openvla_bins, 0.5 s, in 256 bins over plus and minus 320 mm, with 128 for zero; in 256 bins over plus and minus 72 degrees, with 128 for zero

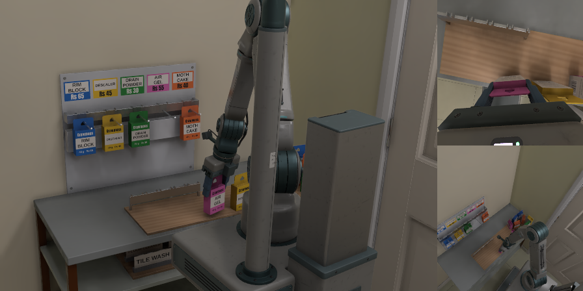R -12 133 1740, -21 84 50, 70 -23 68, 63. Base. Camera 818, 3 -94 -34

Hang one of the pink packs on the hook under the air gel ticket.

105 88 145 127 142 133 141 128 128 128
